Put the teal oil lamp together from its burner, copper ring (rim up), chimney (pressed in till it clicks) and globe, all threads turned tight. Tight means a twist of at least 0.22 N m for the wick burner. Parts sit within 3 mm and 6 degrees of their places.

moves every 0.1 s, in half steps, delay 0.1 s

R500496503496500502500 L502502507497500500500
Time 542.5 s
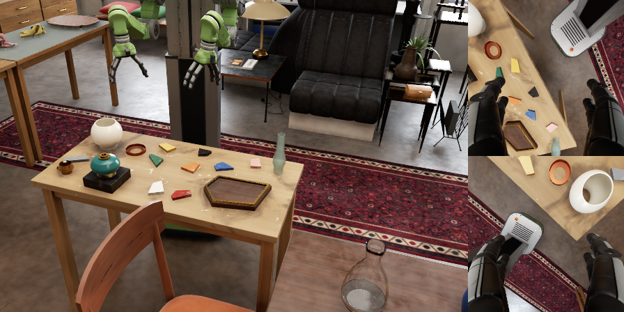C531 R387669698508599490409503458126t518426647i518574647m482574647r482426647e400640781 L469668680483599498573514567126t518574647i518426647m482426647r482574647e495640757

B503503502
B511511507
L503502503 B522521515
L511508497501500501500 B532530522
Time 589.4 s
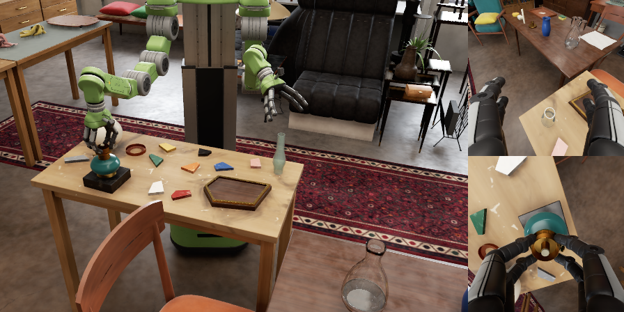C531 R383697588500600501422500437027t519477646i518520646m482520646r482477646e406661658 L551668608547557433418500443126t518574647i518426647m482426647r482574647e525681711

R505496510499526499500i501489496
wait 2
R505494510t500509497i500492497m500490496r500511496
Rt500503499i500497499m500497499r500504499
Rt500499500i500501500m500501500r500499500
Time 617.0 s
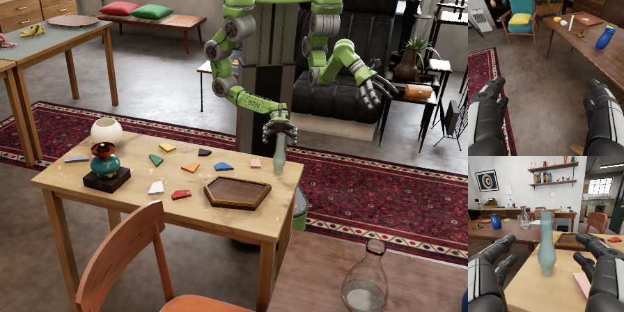C531 R549706626493500400400500507095t519444646i518556647m482556646r482444647e492695741 L648667637558557442429500430126t518574647i518426647m482426647r482574647e604681738

hold
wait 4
R503502508
hold
hold
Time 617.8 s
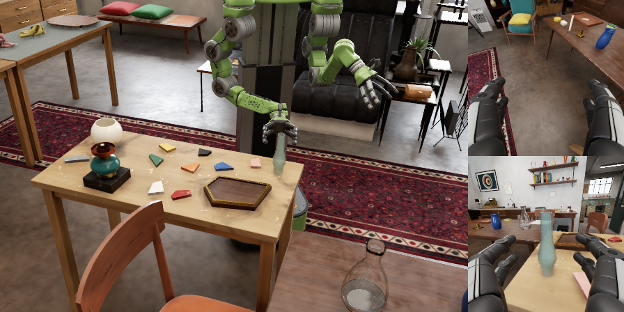C531 R549706626493500400400500507095t519444646i518556647m482556646r482444647e492694741 L648667637558557442429500430126t518574647i518426647m482426647r482574647e604681738

hold
R502506491t500505500i500495500m500495500r500504500
R499508475t500511500i500490500m500490500r500510500
R495510455t500512500i500488500m500488500r500512500
R494512444i500488500m500488500r500512500
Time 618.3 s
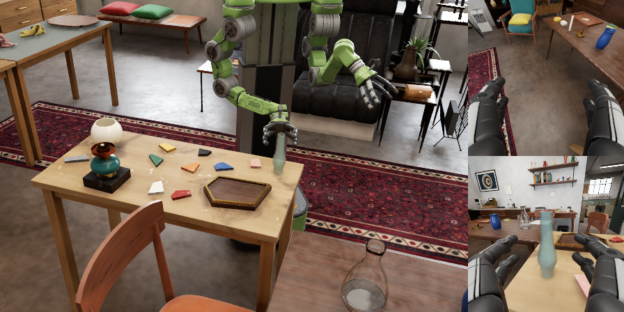C531 R548707622493500400400500507081t519452646i518549646m482549646r482450647e495696739 L648667637558557442429500430126t518574647i518426647m482426647r482574647e604681738

R496510448t500504500i500488500m500488500r500512500
R498506463t500503500i500489500m500489500r500511500
R500504482t500505500i500495500m500495500r500505500
Ri500496500m500496500r500504500
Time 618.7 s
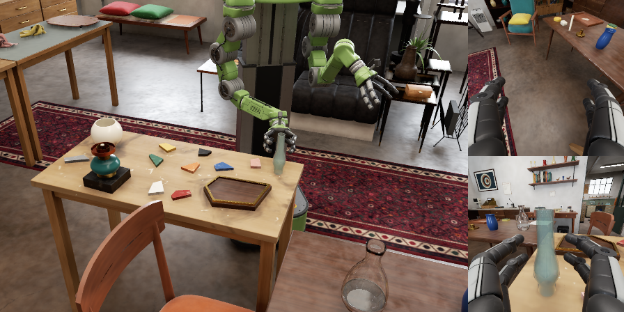C531 R547708611493500400400500507061t519459646i518536647m482535646r482464647e500697736 L648667637558557442429500430126t518574647i518426647m482426647r482574647e604681738

R502502504t500505500
Rt500505500
Rt500501500
Rt500504500i500493499m500493499r500508499
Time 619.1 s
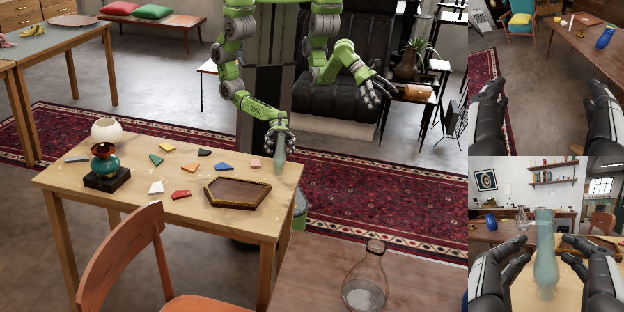C531 R547708610493500400400500507052t519465646i518533647m482533647r482466647e500697736 L648667637558557442429500430126t518574647i518426647m482426647r482574647e604681738

Rt500503500i500497500m500497500r500503500
R503504506t500508500i500493500m500493500r500507500
R503506506t500512500i500490500m500490500r500510500
R503506506t500512500i500489500m500489500r500511500
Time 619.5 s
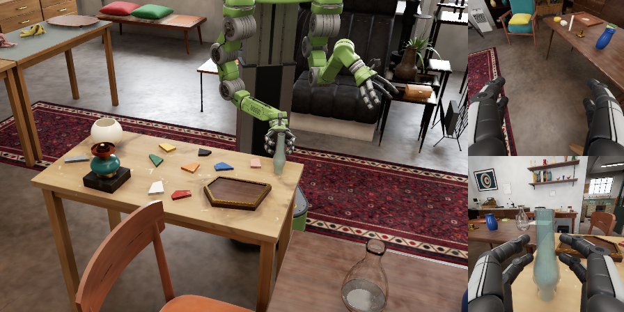C531 R547709610493500400400500507041t519471647i518528646m482527646r482472647e501697736 L648667637558557442429500430126t518574647i518426647m482426647r482574647e604681738

Rt500500499i500499499m500498499r500502499
Rt500502498i500493497m500489496r500511496
Rt500509496i500483493m500480492r500521492
Rt500516494i500476490m500473489r500528488
